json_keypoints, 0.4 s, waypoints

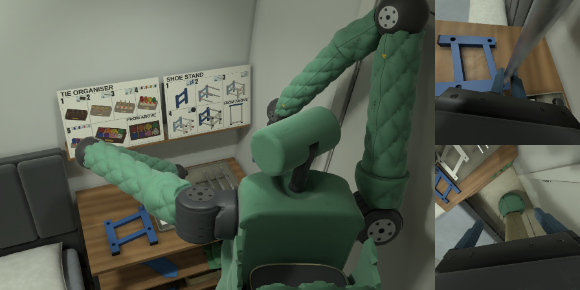R 444 -15 581, 0 0 -100, 0 -100 0, 110. L 689 490 112, -7 76 -65, 100 9 -1, 15. Base. Camera -689 285 1579, 77 -7 -64, -3 -100 7
{"right": {"points": [444.3, -14.6, 700.6, 444.0, 50.2, 580.5, 444.1, -79.8, 580.7]}, "left": {"points": [697.7, 398.8, 189.2, 706.5, 491.5, 111.5, 671.8, 488.5, 111.7]}, "base": [0.0, 0.0, 0.000]}

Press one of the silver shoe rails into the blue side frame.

{"right": {"points": [444.6, -14.7, 700.5, 444.2, 50.1, 580.5, 444.2, -79.9, 580.6]}, "left": {"points": [697.4, 399.2, 179.6, 698.9, 491.2, 102.0, 679.0, 489.5, 102.2]}}
